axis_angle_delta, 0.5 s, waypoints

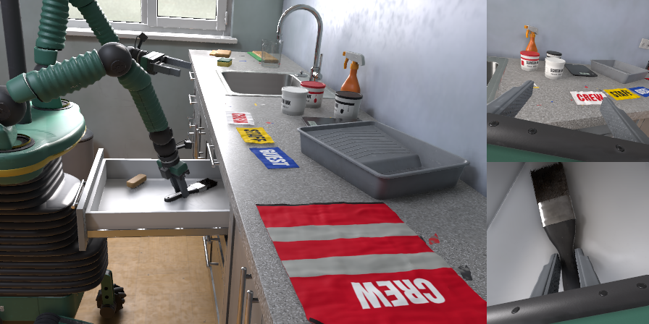R 523 85 16, 27 27 -93, 70 -72 0, 26. L 509 278 422, 95 -29 -12, -30 -95 -5, 110. Base. Camera 577 -1413 752, 10 92 -38, 99 -8 7

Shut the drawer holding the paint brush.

right position: -1.7 -0.2 2.5; rotation: 0.71 -0.61 -0.36 0.2; gripper: 0.0
left position: 0.0 0.0 0.0; rotation: 0.72 -0.69 0.02 0.1
